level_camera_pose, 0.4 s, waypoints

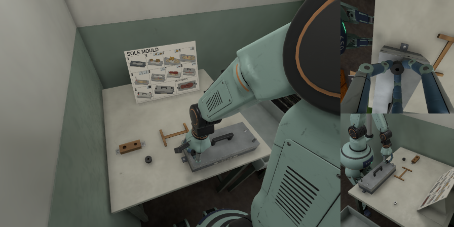R 101 591 286, 0 100 0, -5 0 100, 22, tips 0 -19 146, 16 11 146, -16 11 146. Base. Head -19 50. Camera 1526, 0 76 65, 100 0 0
R525648321500600500495500600022t500500500i500500500m500500500 B500500500 E500500

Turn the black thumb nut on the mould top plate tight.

R525647321500600501575500566008t500525485i470479477m529480478
